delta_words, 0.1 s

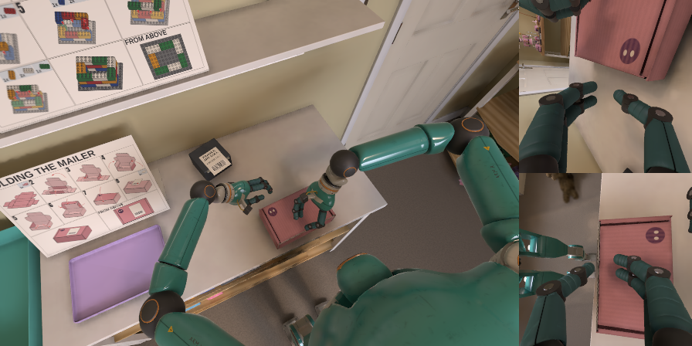R 128 776 271, -35 87 -34, -50 13 86, 28, tips 0 -25 146, 12 20 147, -12 22 147. L 5 798 373, 72 63 29, -51 76 -39, 23, tips 0 20 145, 12 -20 146, -12 -20 146. Base. Camera 891, -1 87 49, 100 1 0

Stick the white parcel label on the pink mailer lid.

R left 1 up 4 away 20 tipaway 6 ccw 10 tipleft 5 close 12t500506500i500494500m500494500 L left 27 up 30 near 1 tipaway 5 ccw 8 tipright 2 close 4t500496499i500503499m500503499 B500500500
